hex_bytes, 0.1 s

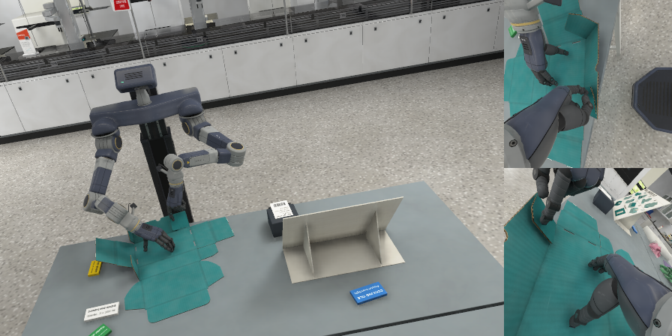R -551 1118 1363, 3 100 -3, 100 -3 -3, 96, tips 15 -14 122, 21 106 124, 4 107 125, -12 107 121, -28 104 102. L -460 1052 1543, 28 89 37, 52 -46 72, 0, tips 33 -78 94, 29 -113 120, 5 -40 64, -10 -38 59, -22 -38 55. Base. Camera 1932, -7 50 86, 99 14 0

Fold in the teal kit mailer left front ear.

80080080080080080011B8008008008008008008008008008008008008008008007157CF7A980F7FD80BFFF800800800800800800800800800800800800800800800800800800
